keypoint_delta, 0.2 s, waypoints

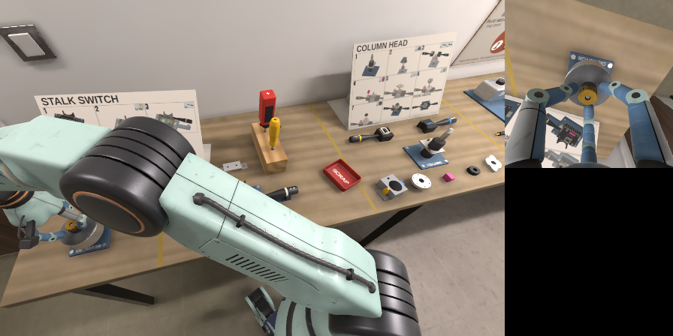R -455 524 205, 0 100 0, -100 0 5, 36, tips 0 -26 147, 22 13 147, -23 13 147. Base. Head -33 54. Camera 1466, 0 81 59, 100 0 0

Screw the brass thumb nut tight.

R500499500503501516497501482t500500500i501500499m499500500 B500500500 E501500
